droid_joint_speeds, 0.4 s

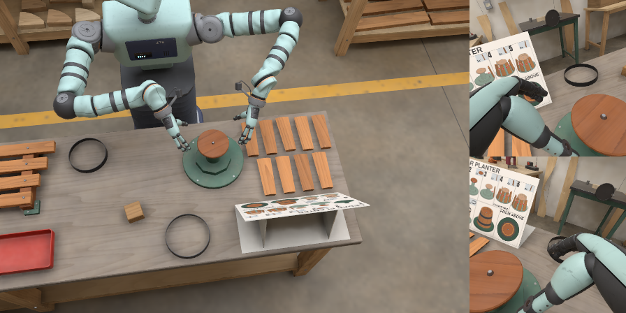R joints 94 36 -66 112 77 -88 139, 478 93 1045, 1 53 -85, 100 -5 -2, 81, tips 13 -11 103, 18 89 104, 3 90 105. L joints 56 103 -46 121 110 -43 63, 477 284 1046, 1 -53 -85, -100 -5 2, 81, tips 13 11 103, 17 -89 104, 3 -90 105. Torso joints 226. Base. Camera 1237 94 2381, -44 11 -89, 15 99 4

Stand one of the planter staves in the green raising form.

[0.01, -0.03, -0.01, -0.03, 0.00, -0.01, 0.01, 0.00, 0.000, 0.000, 0.000, 0.000, 0.000, 0.000, 0.000, 0.000, 0.000, -0.02, 0.02, 0.00, -0.02, 0.04, 0.04, -0.07, 0.00, 0.000, 0.000, 0.000, 0.000, 0.000, 0.000, 0.000, 0.000, 0.000, 0.000, -0.006, 0.061, -0.024]
